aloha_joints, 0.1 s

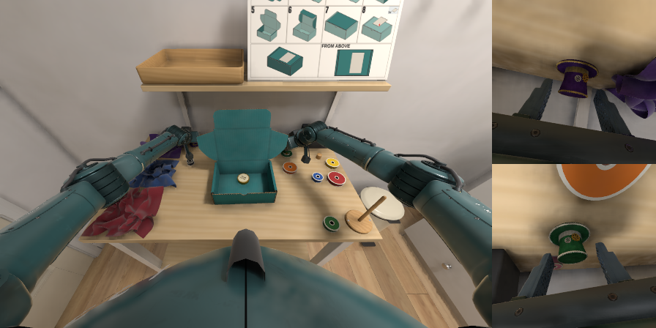R joints 66 28 -76 56 65 -44 7, 695 -191 35, 55 22 -80, -38 92 -1, 61. L joints 63 19 -68 36 39 -30 34, 766 260 35, 77 2 -64, -3 100 0, 60. Torso joints 379. Base. Head 0 46. Camera 110 0 528, 70 0 -72, 0 -100 0
[1.104, 0.329, -1.191, 0.622, 0.683, -0.525, 0.588, 0.55, 1.144, 0.481, -1.322, 0.978, 1.143, -0.765, 0.130, 0.55, 0.379, 0.000, 0.000, 0.000, -0.001, 0.799]

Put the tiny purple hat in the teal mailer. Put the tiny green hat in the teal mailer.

[1.107, 0.322, -1.191, 0.609, 0.686, -0.521, 0.583, 0.55, 1.144, 0.479, -1.321, 0.975, 1.141, -0.764, 0.129, 0.55, 0.379, 0.000, 0.000, 0.000, -0.002, 0.799]
